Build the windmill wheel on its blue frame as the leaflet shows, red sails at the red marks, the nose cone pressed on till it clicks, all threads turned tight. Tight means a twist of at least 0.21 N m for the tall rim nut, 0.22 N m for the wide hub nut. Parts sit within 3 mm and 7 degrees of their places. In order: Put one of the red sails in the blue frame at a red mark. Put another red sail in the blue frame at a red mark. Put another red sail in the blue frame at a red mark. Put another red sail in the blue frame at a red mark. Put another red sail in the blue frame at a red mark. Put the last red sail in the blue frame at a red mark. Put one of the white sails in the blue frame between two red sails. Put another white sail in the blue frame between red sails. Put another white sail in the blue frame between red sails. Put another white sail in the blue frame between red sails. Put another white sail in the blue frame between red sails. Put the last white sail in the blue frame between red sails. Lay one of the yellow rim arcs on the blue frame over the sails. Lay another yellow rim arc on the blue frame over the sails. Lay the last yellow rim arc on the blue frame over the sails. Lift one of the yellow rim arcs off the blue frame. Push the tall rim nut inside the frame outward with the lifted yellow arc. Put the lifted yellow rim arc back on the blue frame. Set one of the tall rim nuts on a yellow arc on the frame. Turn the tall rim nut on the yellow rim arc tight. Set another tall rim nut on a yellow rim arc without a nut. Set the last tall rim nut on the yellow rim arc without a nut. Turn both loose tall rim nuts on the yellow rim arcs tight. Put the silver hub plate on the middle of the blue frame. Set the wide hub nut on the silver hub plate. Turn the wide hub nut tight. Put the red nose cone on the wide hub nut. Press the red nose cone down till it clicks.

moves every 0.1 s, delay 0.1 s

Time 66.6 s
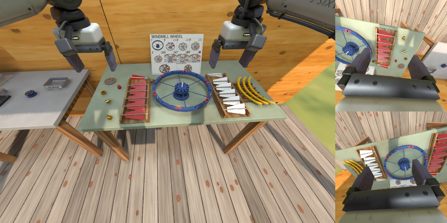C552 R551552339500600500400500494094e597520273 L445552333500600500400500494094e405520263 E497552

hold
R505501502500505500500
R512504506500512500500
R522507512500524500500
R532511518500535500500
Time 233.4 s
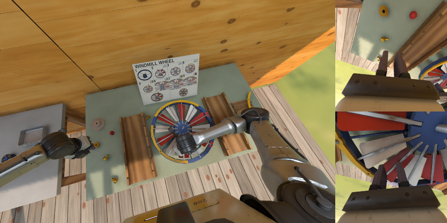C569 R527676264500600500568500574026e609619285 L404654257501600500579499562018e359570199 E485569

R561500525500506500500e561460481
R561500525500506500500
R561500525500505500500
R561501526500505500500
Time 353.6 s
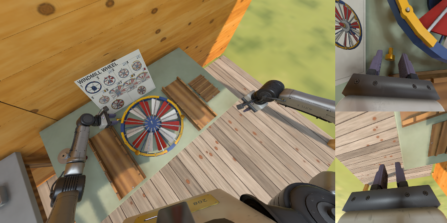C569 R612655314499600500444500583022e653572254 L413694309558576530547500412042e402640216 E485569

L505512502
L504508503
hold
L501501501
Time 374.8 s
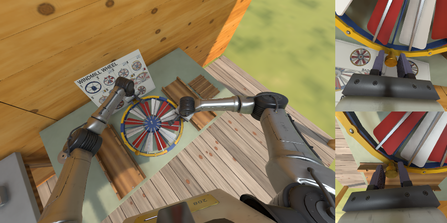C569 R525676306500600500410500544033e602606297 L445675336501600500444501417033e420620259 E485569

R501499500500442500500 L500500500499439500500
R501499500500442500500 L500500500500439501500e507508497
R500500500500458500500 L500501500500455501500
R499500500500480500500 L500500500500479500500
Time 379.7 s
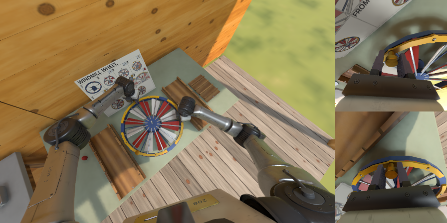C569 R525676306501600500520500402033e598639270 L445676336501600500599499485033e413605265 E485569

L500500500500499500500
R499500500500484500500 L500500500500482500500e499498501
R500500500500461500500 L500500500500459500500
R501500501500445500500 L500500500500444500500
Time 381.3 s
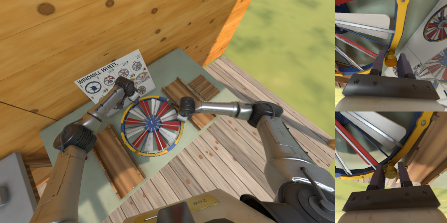C569 R525676306499600501520500598033e604615291 L445676336501600500409501542033e415614261 E485569

R500500500500441500500e498482512 L500500500500438501500
R500500500500441500500 L500500500500438501500
R500499500500441500500 L500501500500439500500
R500500500500441500500 L501500500499439500500e505508497
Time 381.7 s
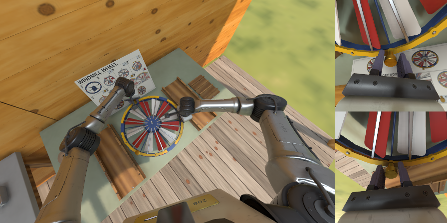C569 R525676306499600500449499586033e603610294 L445676336500600500406500467033e417617260 E485569

R500499500500442500500 L500500500499439500500
R500500500500441500500 L499499500500438500500
R500499500500441500500 L500500500500438500500
R500500500500441500500 L501501499500438500500e508508497
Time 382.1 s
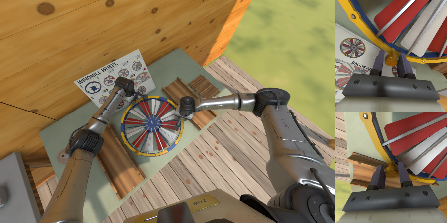C569 R525676306499600500402499521033e602604298 L445675336501600500464500407033e420620259 E485569

R500500500501442500500 L501501500499440500500
R500500501501458500500 L499500500500456500500
R500500500500480499500 L500500500500479500500
hold
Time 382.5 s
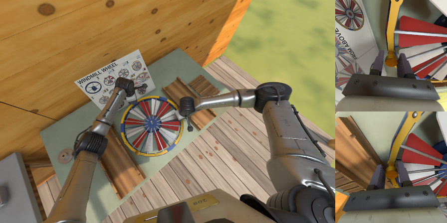C569 R525676306500600500411500454033e600599301 L445676336501600500535500406033e423624257 E485569

hold
R500500500500501500466 L500500500500501500467
hold
hold
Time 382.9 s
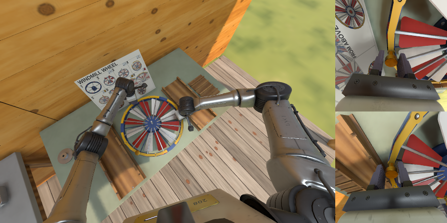C569 R525676306500600500411500454033e600599301 L445676336501600500535500406033e423624257 E485569

hold
L500500500
hold
hold
R500500500500516500500 L500500500500517500500
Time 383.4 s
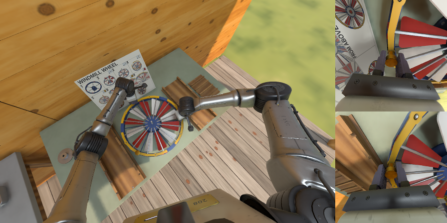C569 R525676306500600500411500454026e600599301 L445676336501600500534500406027e423624257 E485569

R500500500500539500500 L500500500500541500500
R500500500500554500500 L500500500500557500500e490490504
R500500501500558500500e505511493 L500500500501561500500
R500500501500559501500 L500500500501561500500
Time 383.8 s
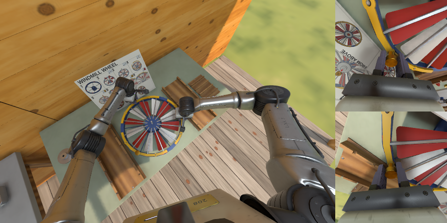C569 R525676306500600500400500507026e601603299 L445676336501600500477500403027e421621258 E485569

R501500501500559501500 L500500500501561500500
R501500501500559501500 L500500499501562500500
R501500501500559500500 L500500499501562500500
R501500501500559500500 L500500499501561499500
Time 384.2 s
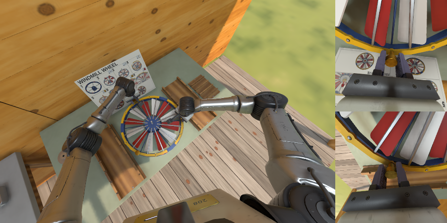C569 R524676306499600500438500578026e603608296 L445676336500600500411500454027e418618260 E485569

R501500500500559500500 L500500499500561499500e493490504
R501500500500559500500 L500500499500562500500
R501500500500559500500 L500500499500562500500
R501500500500559500500 L499500499500562500500
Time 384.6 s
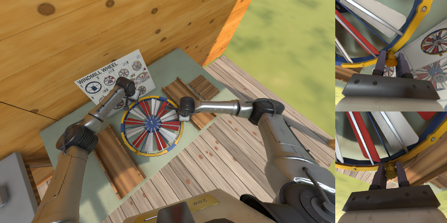C569 R524676306500600500526500596026e604616290 L446676336500600500412500548027e416613262 E485569

R501500500500559500500 L499500499500561500500
R501500500500559500500e500513490 L499500499501561500500e495491503
R501500500500559501500 L499500499501561500500
R501500500500559501500 L499500499501562500500
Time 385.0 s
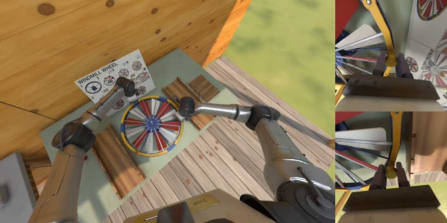C569 R525676306500600501584500555026e604620287 L446676336501600500469500595027e415611263 E485569

R501500500500559501500 L499500500501562500500
R501500500499559500500 L499500500501562500500
R501500500499559501500 L499500500501562500500
R501500500500559501500 L499500500502562500500e495491503
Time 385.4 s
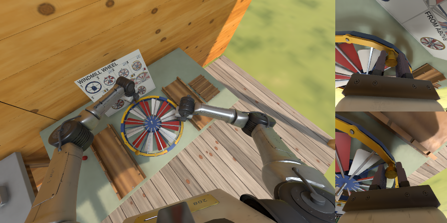C569 R525676306500600500594500465026e602629280 L446676336501600499562500578027e414608264 E485569

R500500500500558500500 L499500500502561500500
R500500500500558500500 L499500500501561499500
R500500500500558500500 L500500500501561499500
R501500500500543500500 L500500501501544499500
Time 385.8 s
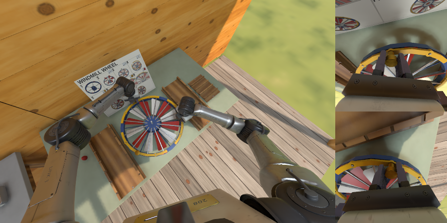C569 R525676306500600500538500407026e599637273 L445676336500600500600500504027e413605265 E485569

R500500500500520500500 L500500501501521499500
hold
R500500500500500500500
R500500500500500500510 L500500500500500500510
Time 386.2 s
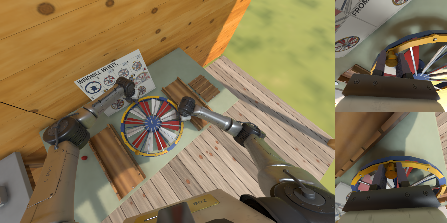C569 R525676306500600500521500402026e598638271 L445676336500600500599500485027e413605265 E485569

R500500500500500500507 L500500500500500500507
hold
hold
hold
hold
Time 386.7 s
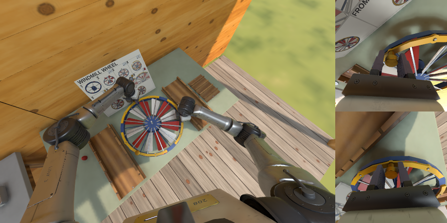C569 R525676306500600500521500402033e598638271 L445676336500600500599500485034e413605265 E485569

R500500500500499500500 L500499501500499500500
R500500500500482500500 L500499501500483500500
R500500500500458500500 L501500500500460500500
R500499501500442500500 L501501500500445500500e500504498
R500500500500437500500 L500500500500441500500
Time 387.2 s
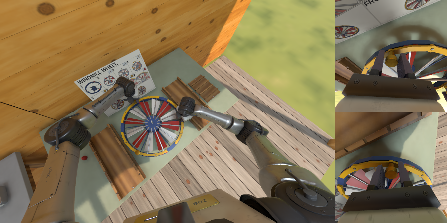C569 R525676306501600500564500423033e600634276 L446676336500600500595500530034e413606265 E485569

R500500500500436500500 L499499500499440500500
R500500500500437500500 L500500500499440500500
R500499500500437500500 L501501500500440500500
R500499500500437500500 L500500500500440500500e501504498
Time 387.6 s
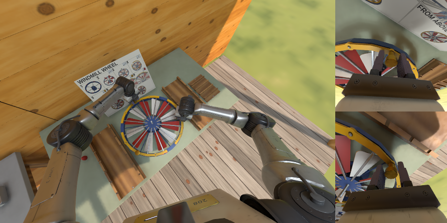C569 R525676306500600501600500502033e603626283 L446676336500600500540500592034e414609264 E485569

R500500500500437500500 L499500499499440500500
R500500500500436500500 L499500500499440500500
R500500500500436500500 L501501500500440500500
R500500500500437500500 L500500500500440500500
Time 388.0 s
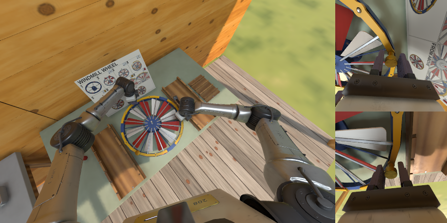C569 R525676306500600501569500572033e604620287 L445676336501600500468500595034e414610263 E485569

R500500500500437500500 L500500500499440500500
R500500500500436500500 L500499500499440500500e503505498
R500499500500436500500 L500500500499440500500
R500500500500437500500 L499500500500440500500
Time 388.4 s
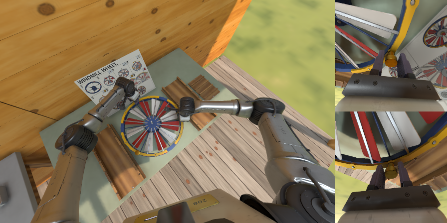C569 R525677306499600500486499599033e604613292 L446676336501600500408501539034e416614261 E485569

R500500500500437500500 L500500500500440500500
R500500500500437500500 L501500500499440500500
R500499500500437500500e496482512 L501500500499440500500e505507498
R500499500500436500500 L500501500499440500500
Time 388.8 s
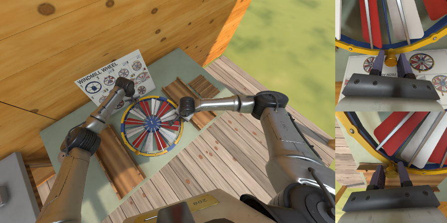C569 R525677306499600500414499552033e603607296 L446676336501600500410501456034e418617260 E485569

R500500500500436500500 L499500500500440501500
R500500500500436500500 L500500500500440500500
R500500500501437500500 L500500500500440500500e506508497
R500500500501438500500 L500500500499441500500
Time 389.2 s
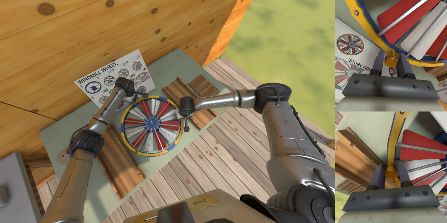C569 R525676306499600500411499455033e600599301 L445676336501600500484500401034e421621258 E485569

R500500500500454499500 L499500500499457500500
R500500500500478499500 L500501499500480500500
R500500500 L500500500
L500500500500500500500
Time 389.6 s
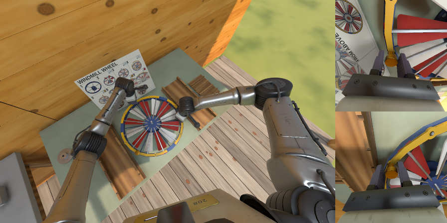C569 R525676306500600500437500423033e599596303 L445676336501600500522500403034e422623258 E485569

L500500500500500500500
hold
R500500500500500500492 L500500500500500500492
hold
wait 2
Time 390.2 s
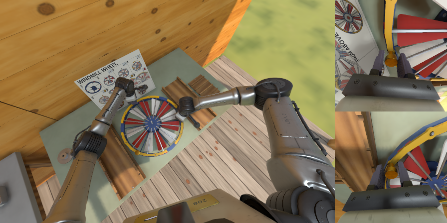C569 R525676306500600500436500423033e599596303 L445676336501600500523500403034e422623258 E485569

L500500500500500500492
R500500500500500500492
L500500500500500500492
R500500500500500500492
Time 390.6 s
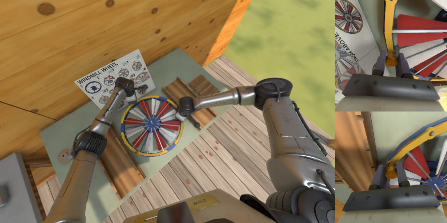C569 R525676306500600500437500423027e599596303 L445676336501600500523500403027e422623258 E485569

R500500500500501500500 L500500500500501500500
R500500500500518500500 L500500500500517500500
R500500500500541500500 L500500500500539500500
R500500500500557500500 L500500500501554500500
R500500500500562501500 L500500500501558500500e491489504
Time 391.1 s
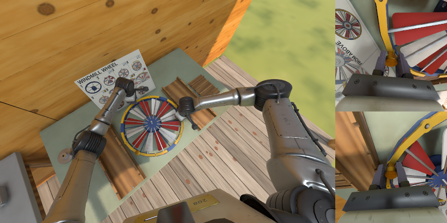C569 R525676306500600500413500451027e600600301 L445676336501600500488500401027e421621258 E485569

R500500500500563501500 L500500500501559500500
R500500501500563501500 L500500499501559500500
R500500501500563501500e505512492 L500500499501558500500
R501500501500563501500 L500500499500558500500
